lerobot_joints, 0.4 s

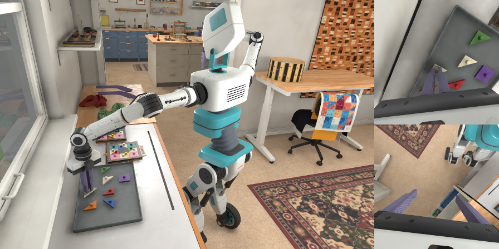R joints -14 136 34 95 -45 97 -152, 391 -325 381, 0 0 -100, 0 100 0, 128. L joints 55 110 -93 69 -64 62 -41, 142 754 33, 0 0 -100, 13 -99 0, 11. Torso joints 328. Base. Camera -742 1094 786, 61 -66 -44, -71 -70 5
{"right_j1.pos": -13.8, "right_j2.pos": 135.6, "right_j3.pos": 33.7, "right_j4.pos": 95.3, "right_j5.pos": -44.6, "right_j6.pos": 96.5, "right_j7.pos": -152.5, "right_grip.pos": 100, "left_j1.pos": 55.3, "left_j2.pos": 110.4, "left_j3.pos": -92.8, "left_j4.pos": 68.6, "left_j5.pos": -63.6, "left_j6.pos": 62.3, "left_j7.pos": -41.0, "left_grip.pos": 8, "t1.pos": 328.4, "forward.pos": 0.0, "left.pos": 0.0, "turn_left.pos": 0.0}

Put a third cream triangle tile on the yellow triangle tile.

{"right_j1.pos": -13.9, "right_j2.pos": 135.6, "right_j3.pos": 33.7, "right_j4.pos": 95.2, "right_j5.pos": -44.6, "right_j6.pos": 96.6, "right_j7.pos": -152.5, "right_grip.pos": 100, "left_j1.pos": 54.2, "left_j2.pos": 112.9, "left_j3.pos": -85.5, "left_j4.pos": 74.6, "left_j5.pos": -68.1, "left_j6.pos": 66.4, "left_j7.pos": -26.7, "left_grip.pos": 0, "t1.pos": 328.0, "forward.pos": -0.1, "left.pos": -0.1, "turn_left.pos": 0.0}
